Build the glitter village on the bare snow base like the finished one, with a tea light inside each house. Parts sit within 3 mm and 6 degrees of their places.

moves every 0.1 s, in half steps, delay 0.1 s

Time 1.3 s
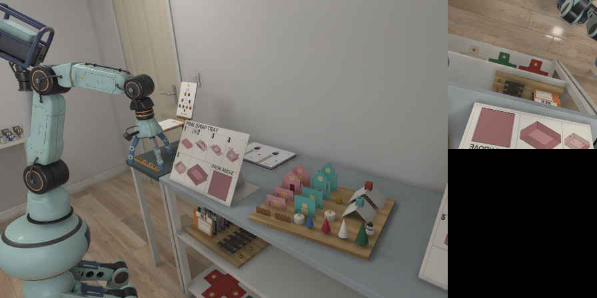C522 R430607507500600499454501589142t500418647i571541647m429541647e348535535

hold
R500496500
R500486500e499486498
R500472500e499472498
R500460500e499462498
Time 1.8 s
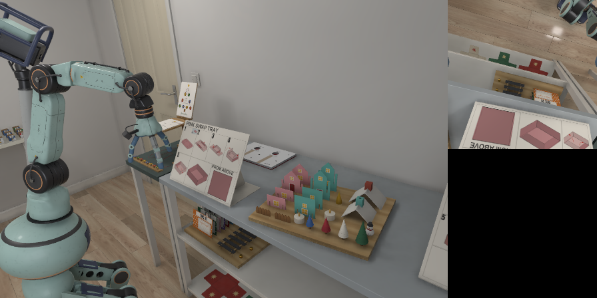C522 R430605507500600499454501589142t500418647i571541647m429541647e348534535

R500452500e499462498
R500450500e499460498
R503456501e499460498
R503460501e499460498
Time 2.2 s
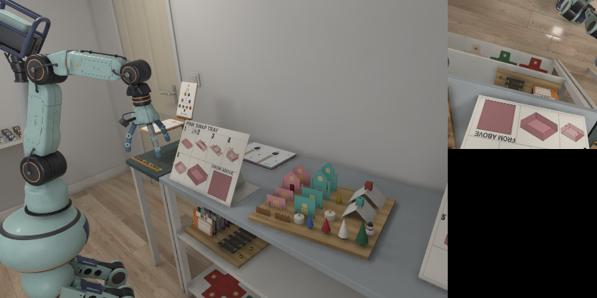C522 R430595507500600499454501589142t500418647i571541647m429541647e348526534

R500460500e499458498
R500460500e499456498
R501456502e499454498
R503454501e499452498
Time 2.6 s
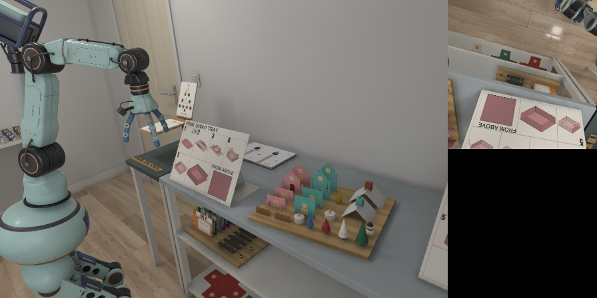C522 R430585507500600499454501589142t500418647i571541647m429541647e348517534

R500458500e499452498
R500460500e497450499
R500460500e499450498
R500468500e499450498
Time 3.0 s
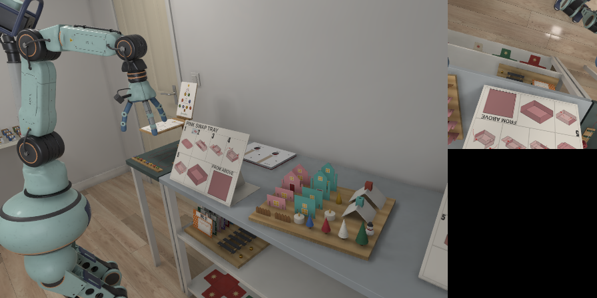C522 R430576507500600499454501589142t500418647i571541647m429541647e348506534

R499480498e501456497
R499496498
hold
hold
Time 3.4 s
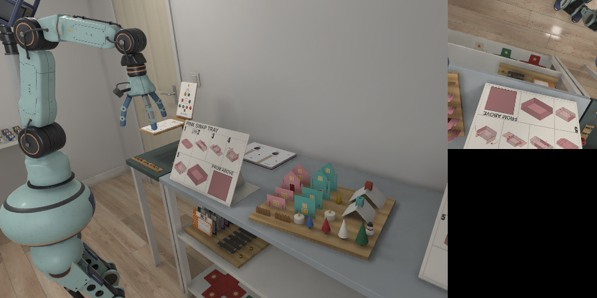C522 R431573507500600499454501589142t500418647i571541647m429541647e348497533

hold
hold
R497498492500508500500t500505500i496498500m504498500
R487498481500518500500
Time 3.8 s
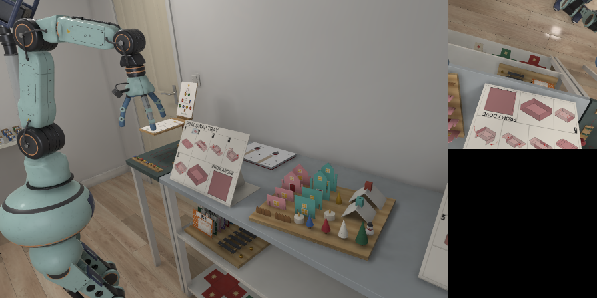C522 R430573507500600499454501589142t500418647i571541647m429541647e348498533

R479498469500528500500t500504500i496498500m504498500
R475498464500532500500t500502501i496498501m504498501
R476498460500536500500t500516503i479488504m521488504
R475500458500536500500t500505501i492496502m508496502
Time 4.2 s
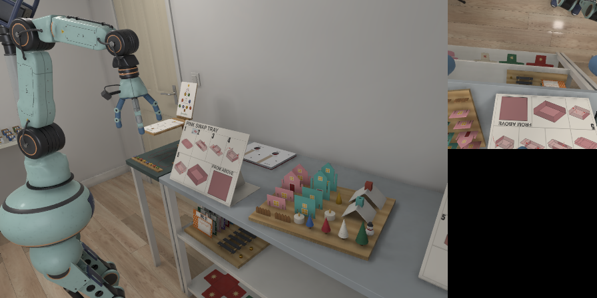C522 R425572500500600500474500597133t500425648i564537648m436537648e346497533

R473500458500536500500t500515502i479488502m521488502
R474498460500536500500t500492498i511506497m489506497
R475498462500536500500
R476500460498536501500t500490497
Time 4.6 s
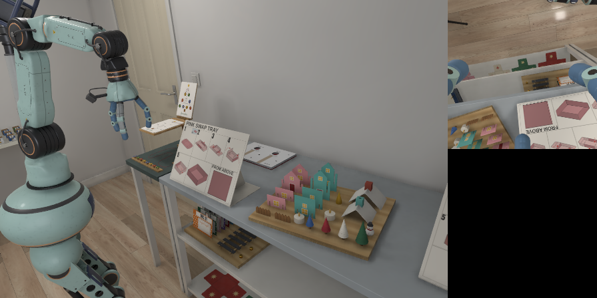C522 R419572491501600500501500600114t500431649i555532650m445532650e344497532

R475500458498536501500
R476498460500536500500
R475498462500536500500
R475500462501536502500
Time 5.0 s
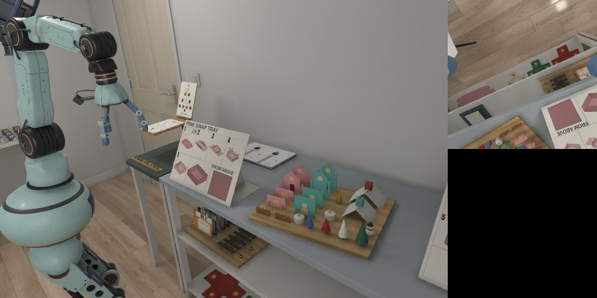C522 R414572482501600500529500596133t500425647i564537647m436537647e343497531

R474500460501536502500
R475500458500536500500
R474500460498536501500
R474500460498534501500
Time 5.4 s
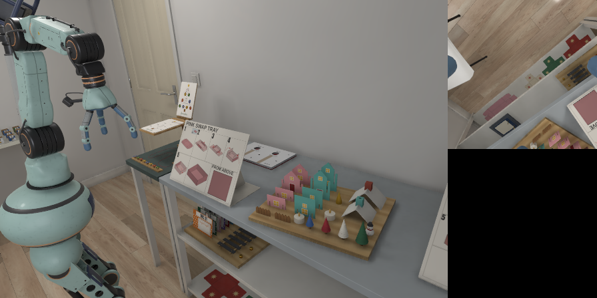C522 R408572474501600500554500584133t500425647i565537647m435537647e343497529

R476500460500534500500
R475500458500536500500
R474500460501536502500
R474498460501536502500
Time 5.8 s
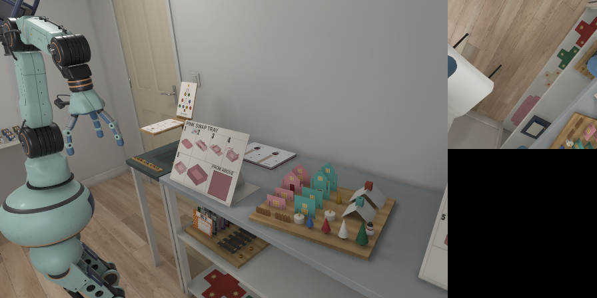C522 R403572465500600500574500567133t500425647i565537647m435537647e343497527

R474498460498536501500
R474500460498536501500
R474500460500536500500
R476500460500536500500
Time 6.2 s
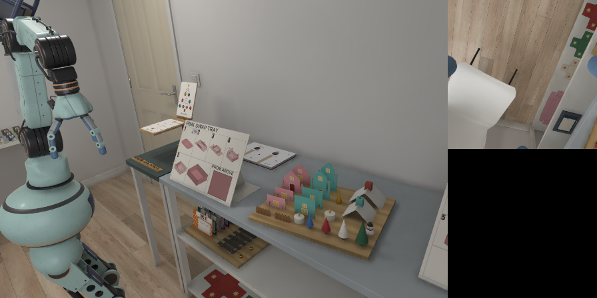C522 R397572456500600500590500544133t500425647i565537647m435537647e343497524

R476500460500536500500
R477500461500534500500
R479500469498526501500
R486500477498520501500
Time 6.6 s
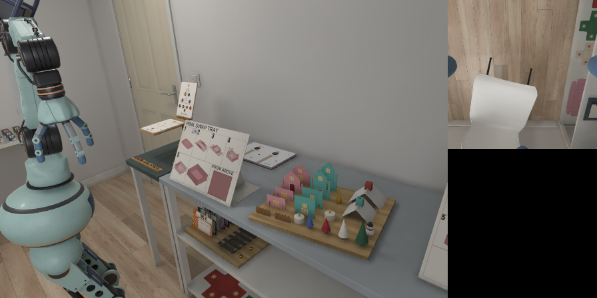C522 R392572448501600500598499520133t500425647i565537647m435537647e344498520

R494500489
R497500497
hold
hold
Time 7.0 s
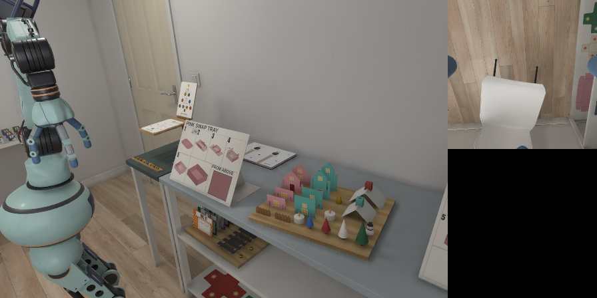C522 R390572446500600500599500514133t500425647i565537647m435537647e344498518

hold
B501498501
B503495502
B505492503
B507488504
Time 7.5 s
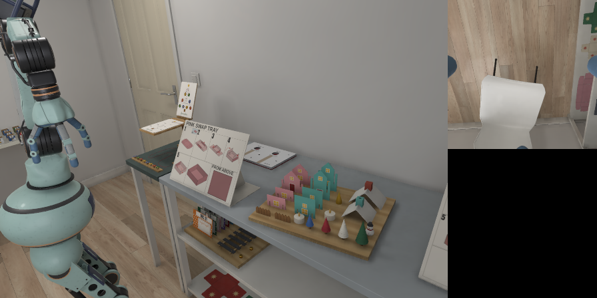C522 R391572446500600500599500514133t500425647i565537647m435537647e344498518

B509485505
B510482506
R502500499 B512479507
B514477509
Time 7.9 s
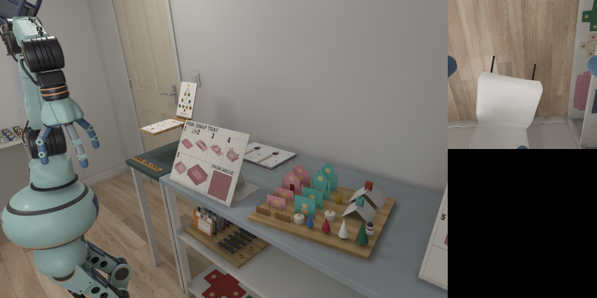C522 R399572443500600500599500516133t500425647i565537647m435537647e351498514

B516474510
B517471511
B518469511
B520467512
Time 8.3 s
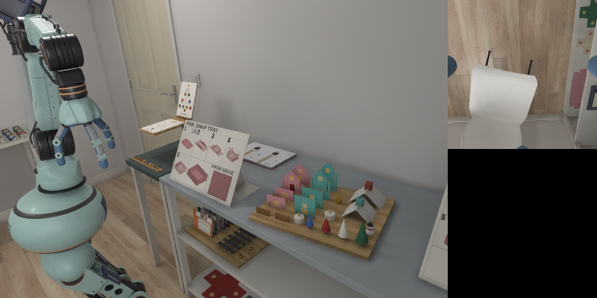C522 R412572438500600500598500518133t500425647i565537647m435537647e363498508

B521465512
B521464513
B522463513
B523462514
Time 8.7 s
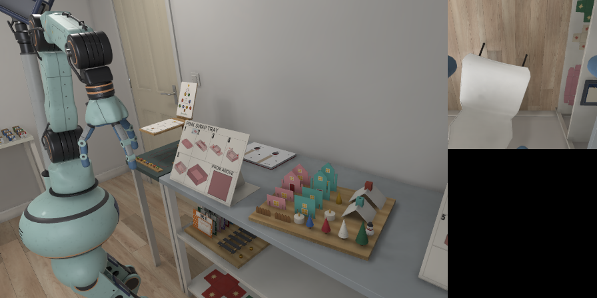C522 R431572433500600500598500522133t500425647i565537647m435537647e378498501

B523461514
B523461514
B523462514
B523462514
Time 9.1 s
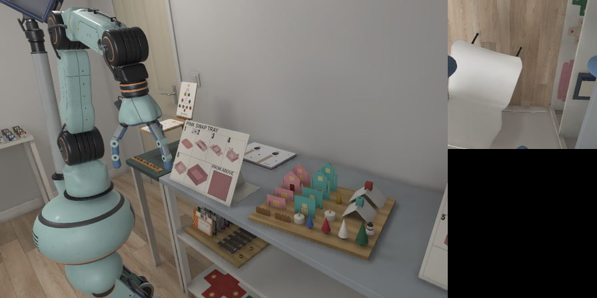C522 R452572427500600500597500526133t500425647i565537647m435537647e397498493

B523461514
B522462514
B521464513
B520467512
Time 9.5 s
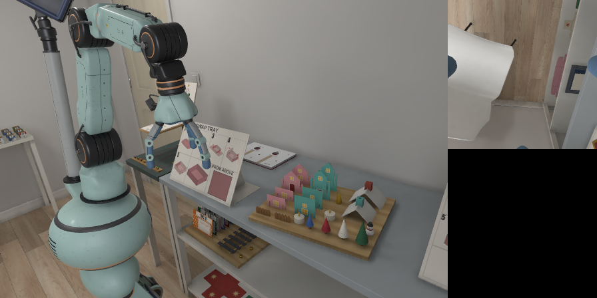C522 R473572422500600500595500530133t500425647i565537647m435537647e415498486

R496498501500502500500 B519468512
B519469511
B517471510
B515474509
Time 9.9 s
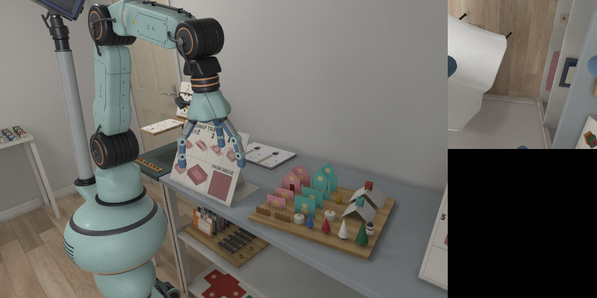C522 R491572419500600500594500533133t500425647i565537647m435537647e431498481

B513477509
B512480507
B510483506
B508486505
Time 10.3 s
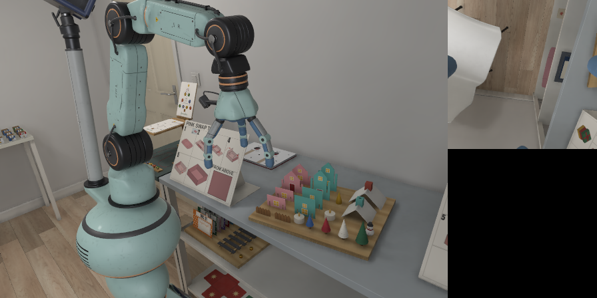C522 R504572417500600500594500535133t500425647i565537647m435537647e443498477

B506489504
B505493503
B503496502
hold
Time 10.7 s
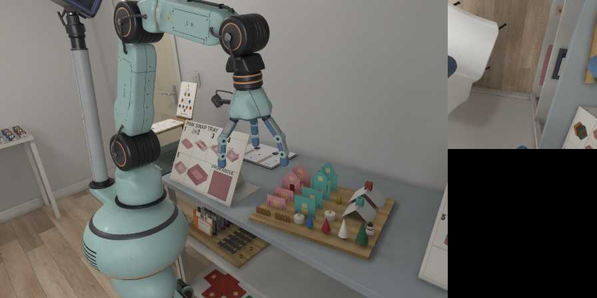C522 R511572416500600500593500536133t500425647i565537647m435537647e448498475

hold
hold
hold
hold
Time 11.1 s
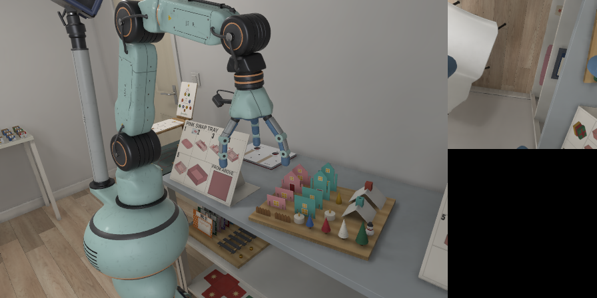C522 R511572416500600500593500537133t500425647i565537647m435537647e449498475

R513506521499500498500
R525514544499498496500
R537520568497498497500
R545526584496498495500
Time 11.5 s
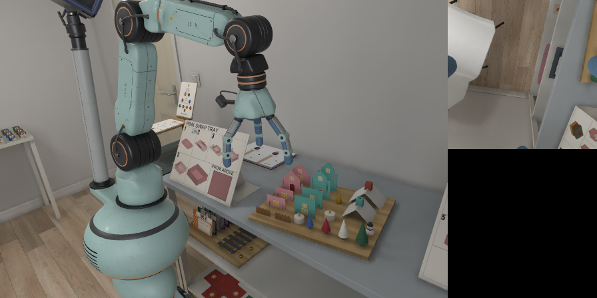C522 R514574421502600499593499537133t500425647i565537647m435537647e448498477

R549528591496498493500
R551526590497498492500
R551528590497496492500
R551528588497496492500
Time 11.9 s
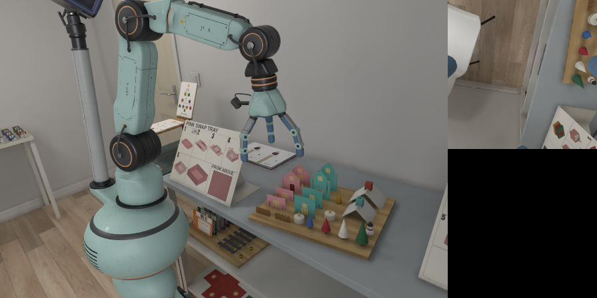C522 R525579439505600496592497538133t500425647i565537647m435537647e448497483

R551528588497498492500
R549528589498498494500
R551528588497498492500
R551528590497496492500
